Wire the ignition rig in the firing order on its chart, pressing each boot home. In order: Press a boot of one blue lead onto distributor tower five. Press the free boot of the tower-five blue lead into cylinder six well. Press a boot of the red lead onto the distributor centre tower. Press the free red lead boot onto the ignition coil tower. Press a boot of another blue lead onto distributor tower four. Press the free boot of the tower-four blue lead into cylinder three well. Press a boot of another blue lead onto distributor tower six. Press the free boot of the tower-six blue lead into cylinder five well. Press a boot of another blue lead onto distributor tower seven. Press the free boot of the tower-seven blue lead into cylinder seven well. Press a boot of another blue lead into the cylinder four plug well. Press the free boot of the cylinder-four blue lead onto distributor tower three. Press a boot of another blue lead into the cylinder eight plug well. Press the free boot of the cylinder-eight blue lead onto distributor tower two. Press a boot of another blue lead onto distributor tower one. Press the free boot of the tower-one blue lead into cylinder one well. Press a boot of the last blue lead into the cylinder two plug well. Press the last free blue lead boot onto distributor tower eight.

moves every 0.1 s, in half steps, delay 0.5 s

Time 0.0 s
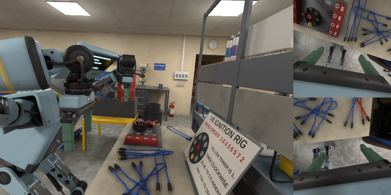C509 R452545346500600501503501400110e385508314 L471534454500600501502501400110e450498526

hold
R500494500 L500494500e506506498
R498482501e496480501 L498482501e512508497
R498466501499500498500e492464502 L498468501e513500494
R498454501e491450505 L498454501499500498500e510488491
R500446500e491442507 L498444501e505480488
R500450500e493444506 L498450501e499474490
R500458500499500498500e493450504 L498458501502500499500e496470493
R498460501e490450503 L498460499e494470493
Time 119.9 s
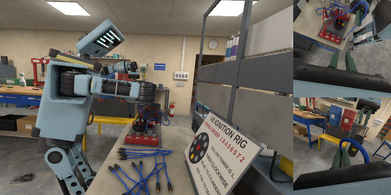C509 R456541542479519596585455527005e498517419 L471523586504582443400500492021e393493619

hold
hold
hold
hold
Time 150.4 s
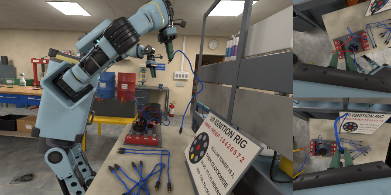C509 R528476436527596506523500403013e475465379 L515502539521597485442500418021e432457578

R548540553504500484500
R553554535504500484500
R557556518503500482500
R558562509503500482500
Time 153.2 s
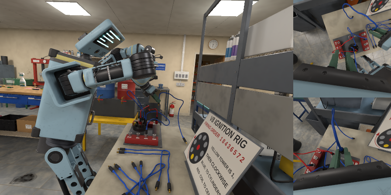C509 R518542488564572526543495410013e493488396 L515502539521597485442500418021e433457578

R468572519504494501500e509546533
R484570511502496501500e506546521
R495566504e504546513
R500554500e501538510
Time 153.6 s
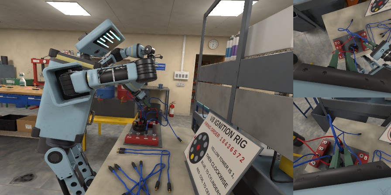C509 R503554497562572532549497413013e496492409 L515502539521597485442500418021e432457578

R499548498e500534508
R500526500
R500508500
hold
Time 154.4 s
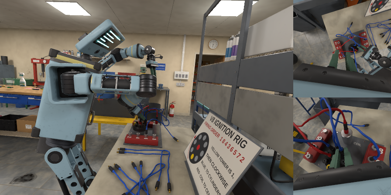C509 R497577501560571537552501415013e498509417 L515502539521597485442500418021e432457578

hold
hold
R501508502
R503518503
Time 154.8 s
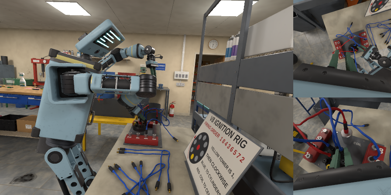C509 R497577501560571537552501415013e498510417 L515502539521597485442500418021e432457578

R503522503
R501520502
R500520500
R499522498
R499530498
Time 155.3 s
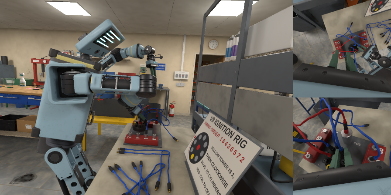C509 R497578501560571537552501415013e498510417 L515502539521597485442500418021e432457578

R500538500e500514508
hold
hold
R502506499499500502500
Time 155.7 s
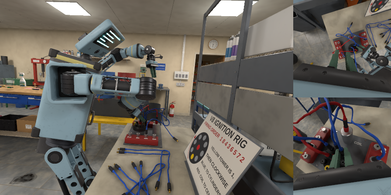C509 R497581501561570538552501415013e498514418 L514502539521596485442500418021e432457578

R502498499
R500496500
hold
hold
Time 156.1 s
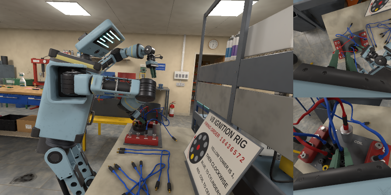C509 R497584501561570537552500414014e498515419 L515502539521597485442500418021e433457578

hold
hold
hold
hold
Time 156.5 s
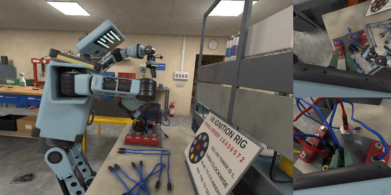C509 R497584501560571537552500414013e498514419 L515503539521597485442500418021e433457578

hold
hold
hold
R500496500500500500510
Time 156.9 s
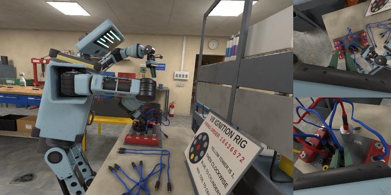C509 R497584501560571537552500415013e498514419 L515502539521597485442500418021e432457578

R500496500500500500508
hold
hold
R497500497
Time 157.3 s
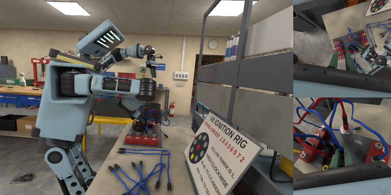C509 R497584501560571537552500415013e498514419 L515502539521597485442500418021e432457578

R485484490
R470462483
R466446480e500466494
R470436483e498454492
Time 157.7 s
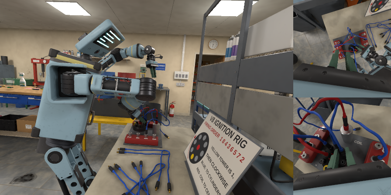C509 R497583502560571537552500415021e498514419 L515502539521597485442500418021e432457578

R482418488494502510500e496438487
R494404493489504520500e492422479
R503406487485504527500e487424468
R508406477484504531500e482428457
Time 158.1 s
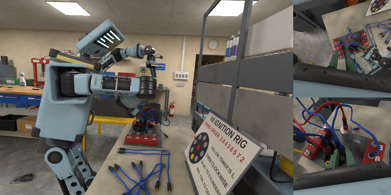C509 R493578499560571537552501415021e498512417 L515502539521597485442500418021e433457578

R511414464482504534500
R516418454482506534500
R519422449482506534500
R517424448483504536500
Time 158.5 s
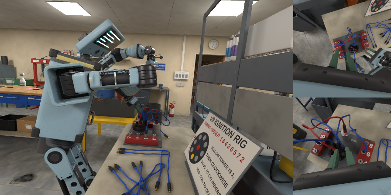C509 R490559496554578532550500414021e497499414 L515503539521597485442500418021e433457578

R517422448483504536500
R521422447482504534500
R522426446484506533500
R526430443484506533500
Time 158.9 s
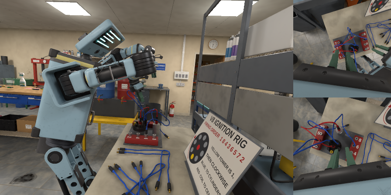C509 R493540487534592518547500412021e494486404 L515502539521597485442500418021e433457578

R533436441482504534500e487472499
R541442439483504536500e481456505
R548448435486504533500e477450506
R553456436487504527500e478456512
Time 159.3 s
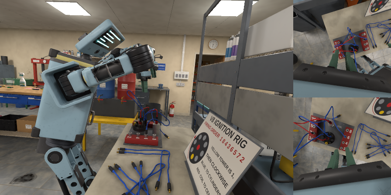C509 R497523476509599505544500410021e491481397 L515502539521597485442500418021e432457578

R549468443490504517500e483464515
R538476458496502507500e486470510
R521490478e493486506
R507498494e497494503
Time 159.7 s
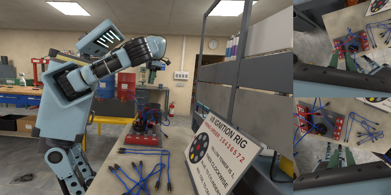C509 R507508461480598492540501408021e486472397 L515502539521597485442500418021e432457578

hold
hold
hold
hold
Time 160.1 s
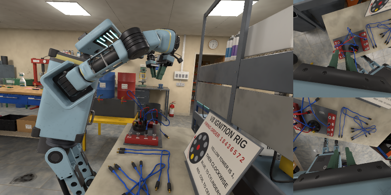C509 R515502452471595489538501408021e484467399 L515502539521597485442500418021e432457578

B500500496
B498500484
B496500467
B495499451
B494499441
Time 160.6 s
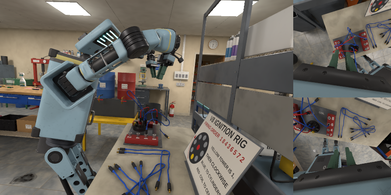C509 R515502452472595488538500408021e483466399 L515502539521597485442500418021e432457578

B493499436
B493500436
B494500442
B495499452
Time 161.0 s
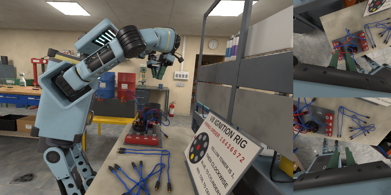C509 R514502446471595489534500406021e479466394 L517503533520597483438499421021e437457576

B496499467
B498500484
hold
L501500504500500500500
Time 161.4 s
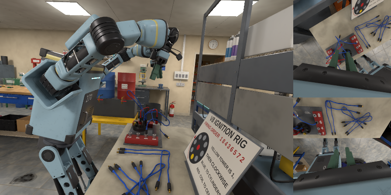C509 R503502422470595496515500401021e459466378 L523502507517597480424500435021e452457564

hold
hold
hold
hold
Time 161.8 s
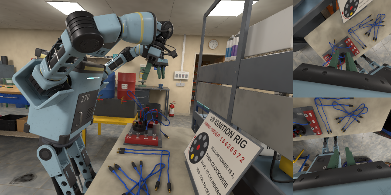C509 R495502409470595499504500400021e446466371 L524502491515597479418500443021e460457557

hold
L517526502502506499500
L533550499501514498500
L539560498503524497500
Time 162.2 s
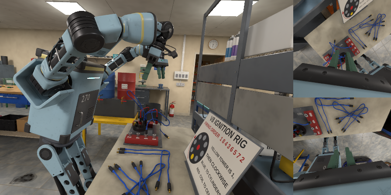C509 R495502410469595499505500400021e447466372 L524502492515597479418500443021e460457557

L537554498505532495500
L531546500505536495500
L527538499505536495500
L522536498505536496500
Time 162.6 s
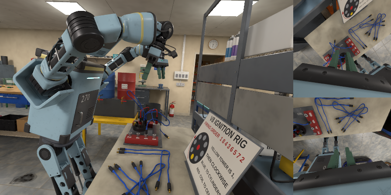C509 R495502410470595499505500400021e447466372 L525504492515597479417501445021e461458556

L523536500507536496500
L523536500507536496500
L522534498509536495500
L523534500510536497500
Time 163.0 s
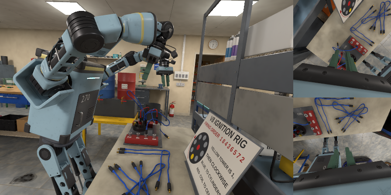C509 R495502410469595499505500400021e447466372 L533516492512597479406504465021e468466554

L521532500510536497500
L520532499512536497500
L520530499513534496500
L520530499513534496500
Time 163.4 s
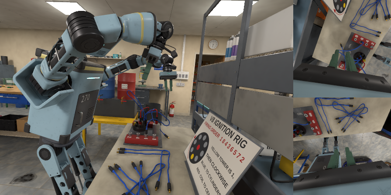C509 R495502410469595499505500400021e447466372 L539525492509598480400508496021e473474549

L520530499513534494500
L519530501513534494500
L519530501515534494500
L518530499515534494500
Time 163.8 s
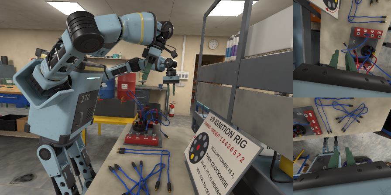C509 R495502410469595499505500400021e447466372 L543531492506599486403509521021e476479544

L518528499514534492500
L518530499514534492500
L518530499514532490500
L518530499514532490500
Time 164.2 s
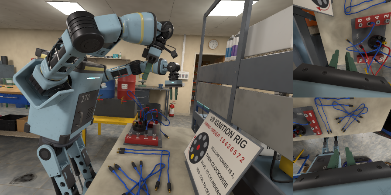C509 R495502410469595499505500400021e447466372 L548538492507600494412509547021e479484536

L518530497512534490500
L518530497512534490500
L518532497512534490500
L518532497509534489500
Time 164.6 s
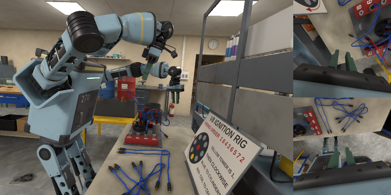C509 R495502410469595499505500400021e447466372 L552544492511599503428506569021e480489531

L516532498508536490500
L516534498506536492500
L517536495506536492500
L517536495505536495500
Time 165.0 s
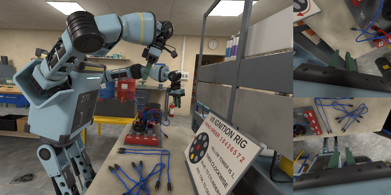C509 R495502410469595499505500400021e447466372 L556551491520598508449503586021e480492529

L515538496503536497500
L513540496503536497500
L512538497502536499500
L508536498501534504500
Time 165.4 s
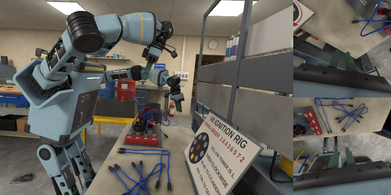C509 R495502410469595499505500400021e447466372 L559559490529596507474500597021e481495530

L502536501502532506500
L496534501502530506500
L491530505502526508500
L485526506503526510500
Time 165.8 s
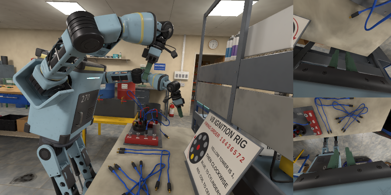C509 R495502410469595499505500400021e447466372 L563567489533594502502497600021e482501531

L481524507503528512500
L475522509506528513500
L470518510506530515500
L464516512509530516500
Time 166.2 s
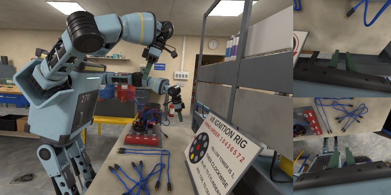C509 R495502410469595499505500400021e447466372 L563575489529596495527497596021e483507531

L461516515511530518500
L453518517512530520500
L445524519511528518500e500492523
L445538519510520512500
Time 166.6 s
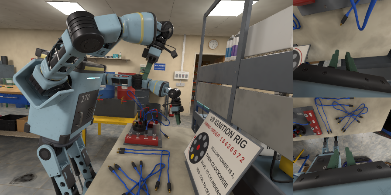C509 R495502410469595499505500400021e447466372 L558581491518598493550497587021e483511532

L455552519506510507500
L472558512
L489552505
L498530501
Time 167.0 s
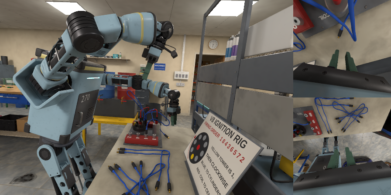C509 R495502410469595499505500400021e447466372 L550584494505600497567499575021e483512534

hold
hold
hold
L503520495500502500500
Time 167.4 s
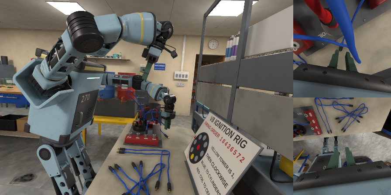C509 R495502410469595499505500400021e447466372 L541595498499600502574500568021e483513540

L504540493
L501542496500502500500
L501528502
L499516504
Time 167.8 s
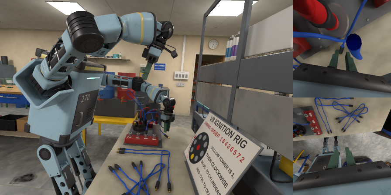C509 R495502410469595499505500400021e447466372 L540598498499600502574500568021e483516539

hold
hold
L499500498500500500479
hold
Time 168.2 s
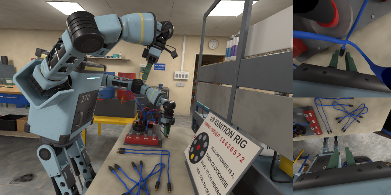C509 R495502410469595499505500400021e447466372 L541605497498600502574500567021e482521536

hold
hold
hold
hold
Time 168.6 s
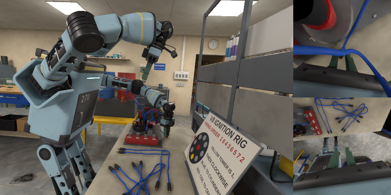C509 R495502410469595499505500400021e447466372 L541607497499600502575500567021e482522536

hold
L512480505
L524462510499496498500
L527466515495488495500
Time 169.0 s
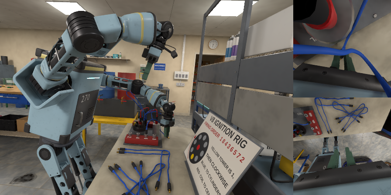C509 R495502410469595499505500400021e447466372 L540607497499600502575500567013e482522536

L525482522492480492500
L528490527488474487500
L529488529487470485500
L527486532487468485500
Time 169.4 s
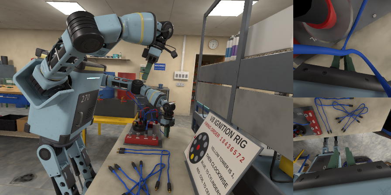C509 R495502410469595499505500400021e447466372 L542604498499600502574500567013e482520536

L526484532487468485500
L521484540493468490500
L518482543499468498500
L512484536501466504500
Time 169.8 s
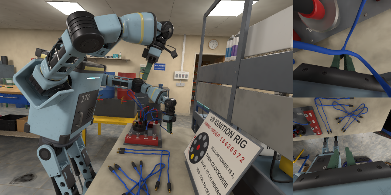C509 R495502410469595499505500400021e447466371 L547600502505600496564499576013e482518541

L507488525501464504500
L503490520502464506500
L503490520500464506500
L501492520500464506500
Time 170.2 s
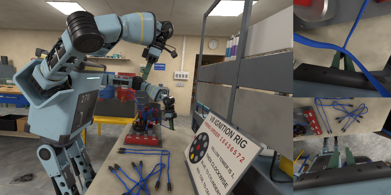C509 R495502410469595499505500400021e447466372 L553597510518598492543500590013e481515551

L501490520500464506500
L501490520499464504500
L501490520499464504500
L501492520500464506500
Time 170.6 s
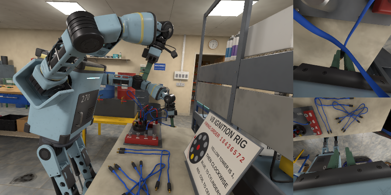C509 R495502410469595499505500400021e447466372 L555594516516599497517500599013e481513551

L503492518499464504500
L503492518499464504500
L501490520499464504500
L499490519499464504500
